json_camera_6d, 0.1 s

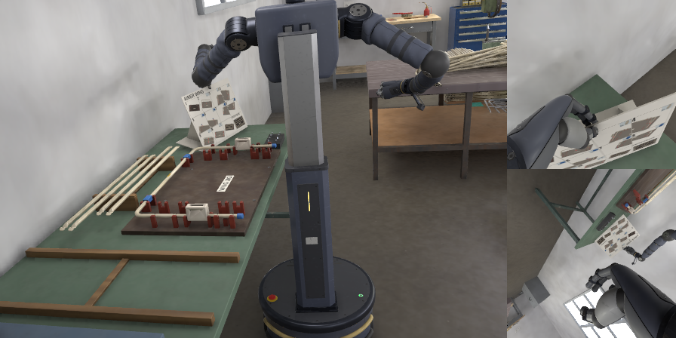R 620 -368 2075, 13 -38 91, -89 37 28, 34, tips 15 22 124, 24 71 126, 6 72 125, -10 40 66, -22 40 59. L -241 -438 2426, 44 74 50, 84 -14 -53, 0, tips 15 -43 123, 22 -54 125, 6 -55 124, -10 -43 56, -22 -42 51. Base. Camera 1562, -11 -92 -37
{"right": {"position": [0.620, -0.368, 2.075], "rotation": [0.446, 0.846, 0.293, -0.886, 0.369, 0.281], "gripper": 0.034, "thumb": [0.015, 0.022, 0.124], "index": [0.024, 0.071, 0.126], "middle": [0.006, 0.072, 0.125], "ring": [-0.010, 0.040, 0.066], "little": [-0.022, 0.040, 0.059]}, "left": {"position": [-0.241, -0.438, 2.426], "rotation": [0.322, -0.654, 0.685, 0.836, -0.142, -0.529], "gripper": 0.000, "thumb": [0.015, -0.043, 0.123], "index": [0.022, -0.054, 0.125], "middle": [0.006, -0.055, 0.124], "ring": [-0.010, -0.043, 0.056], "little": [-0.022, -0.042, 0.051]}, "base": [0.000, 0.000, 0.000]}

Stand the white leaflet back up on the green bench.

{"right": {"position": [0.620, -0.368, 2.075], "rotation": [0.446, 0.846, 0.293, -0.886, 0.369, 0.282], "gripper": 0.034, "thumb": [0.015, 0.022, 0.124], "index": [0.024, 0.071, 0.126], "middle": [0.006, 0.072, 0.125], "ring": [-0.010, 0.040, 0.066], "little": [-0.022, 0.040, 0.059]}, "left": {"position": [-0.254, -0.435, 2.436], "rotation": [0.303, -0.654, 0.693, 0.833, -0.171, -0.526], "gripper": 0.000, "thumb": [0.023, -0.076, 0.103], "index": [0.019, -0.034, 0.115], "middle": [0.005, -0.040, 0.116], "ring": [-0.011, -0.043, 0.056], "little": [-0.022, -0.042, 0.051]}, "base": [0.000, 0.000, 0.000]}
